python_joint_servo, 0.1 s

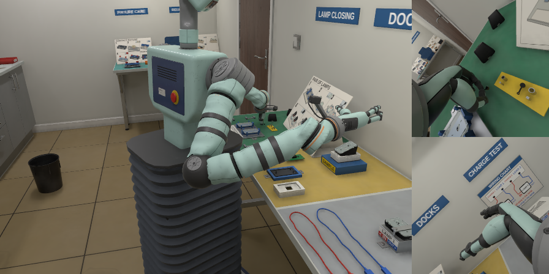R joints -44 23 60 131 124 -35 47, 229 -514 362, 86 51 5, 51 -86 5, 81, tips 13 -10 103, 18 89 104, 3 90 105. L joints 68 33 -90 57 67 -77 129, 602 247 9, 0 0 -100, -67 -74 0, 0, tips 14 -33 90, 16 -45 91, 6 -37 57. Torso joints 308. Base. Camera -588 -999 652, 51 77 -38, 83 -56 -4
right.servo_j([-0.761, 0.403, 1.042, 2.285, 2.160, -0.607, 0.822])
right.gripper.move(0.081)
right.move_thumb(0.013, -0.010, 0.103)
right.move_index(0.018, 0.089, 0.104)
right.move_middle(0.003, 0.090, 0.105)
left.servo_j([1.194, 0.572, -1.573, 0.999, 1.163, -1.338, 2.256])
left.gripper.move(0.000)
left.move_thumb(0.014, -0.033, 0.090)
left.move_index(0.016, -0.045, 0.091)
left.move_middle(0.006, -0.037, 0.057)
torso.move(0.308)
base.move(0.000, 0.000, 0.000)

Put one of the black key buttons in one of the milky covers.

left.servo_j([1.203, 0.588, -1.567, 1.025, 1.175, -1.359, 2.262])
left.move_thumb(0.015, -0.035, 0.089)
left.move_index(0.017, -0.043, 0.090)
left.move_middle(0.006, -0.037, 0.056)
